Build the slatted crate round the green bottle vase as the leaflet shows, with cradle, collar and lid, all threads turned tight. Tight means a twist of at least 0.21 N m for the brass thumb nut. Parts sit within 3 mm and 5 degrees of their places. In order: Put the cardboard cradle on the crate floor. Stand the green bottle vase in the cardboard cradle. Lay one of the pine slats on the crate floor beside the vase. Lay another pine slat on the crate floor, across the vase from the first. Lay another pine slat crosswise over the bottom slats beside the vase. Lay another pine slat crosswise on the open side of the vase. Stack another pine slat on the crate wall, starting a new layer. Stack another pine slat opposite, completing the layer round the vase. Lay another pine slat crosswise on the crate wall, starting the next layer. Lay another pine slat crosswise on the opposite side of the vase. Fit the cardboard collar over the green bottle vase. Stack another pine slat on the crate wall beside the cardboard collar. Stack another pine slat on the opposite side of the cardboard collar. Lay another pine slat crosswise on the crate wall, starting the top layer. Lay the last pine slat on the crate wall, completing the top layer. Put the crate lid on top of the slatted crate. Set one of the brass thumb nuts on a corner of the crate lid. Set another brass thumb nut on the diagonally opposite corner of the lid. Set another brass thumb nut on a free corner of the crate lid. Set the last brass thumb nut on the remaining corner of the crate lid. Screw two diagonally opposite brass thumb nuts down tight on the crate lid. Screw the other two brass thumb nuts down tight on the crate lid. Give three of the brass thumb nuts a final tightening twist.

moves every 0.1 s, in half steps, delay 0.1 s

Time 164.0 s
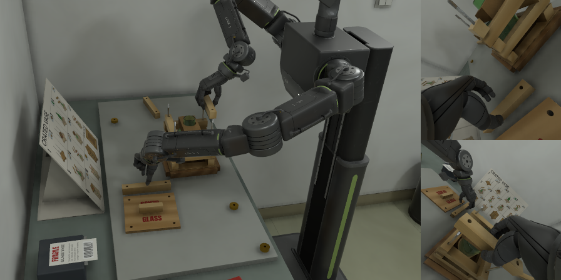C532 R509679590495600498403494478017t513524604i520554605m506554605r492536547l482535542e517593656 L465720542482598495525500403035t513485604i520437605m505437605r492466555l482467550e545655507

hold
hold
R501504502502496499500
R502510503502494499500
R502514503
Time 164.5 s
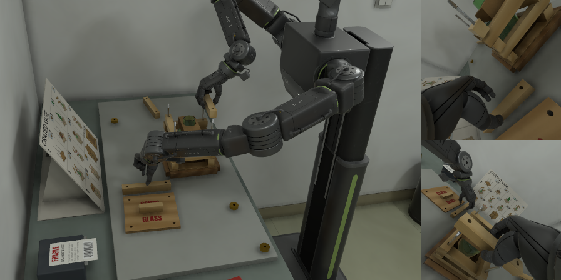C532 R509679590495600498403495477017t513524604i520554605m506554605r492536547l482535542e517593656 L465720542482598495525500403035t513485604i520437605m505437605r492466555l482467550e545655507

R502518503
R501522502
R503524501
R503518501
